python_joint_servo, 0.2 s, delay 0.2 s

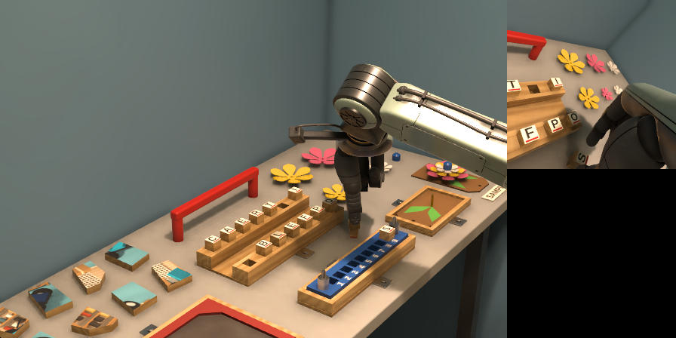R joints -24 9 95 -36 -92 62, 574 96 56, -5 -6 -100, 71 -70 1, 15, tips 19 32 149, 21 80 150, 8 52 89, -13 49 79. Torso joints 716. Camera -258 982 670, 71 -57 -41, -63 -77 0
arm.servo_j([-0.423, 0.164, 1.661, -0.630, -1.613, 1.082])
arm.gripper.move(0.015)
arm.move_thumb(0.019, 0.032, 0.149)
arm.move_index(0.021, 0.080, 0.150)
arm.move_middle(0.008, 0.052, 0.089)
arm.move_ring(-0.013, 0.049, 0.079)
torso.move(0.716)

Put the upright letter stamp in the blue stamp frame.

arm.servo_j([-0.362, 0.073, 1.788, -0.505, -1.456, 0.886])
arm.gripper.move(0.016)
arm.move_index(0.021, 0.081, 0.150)
arm.move_middle(0.008, 0.053, 0.089)
